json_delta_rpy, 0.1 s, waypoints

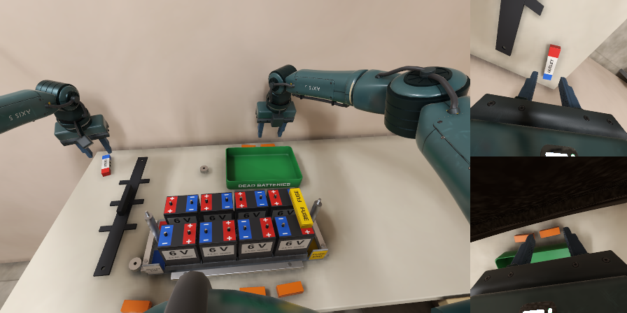R 665 -232 68, 24 -1 -97, -11 -99 -2, 57. L 665 309 69, 23 5 -97, -22 98 0, 42. Base. Head -10 42. Camera 112 -15 486, 73 -13 -67, -17 -98 0

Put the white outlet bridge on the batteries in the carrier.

{"right": {"position": {"x": 0.3, "y": 0.2, "z": -0.1}}, "left": {"position": {"x": 0.1, "y": -0.1, "z": -30.0}, "rotation": {"roll": -0.3, "pitch": 0.2, "yaw": 0.1}}}
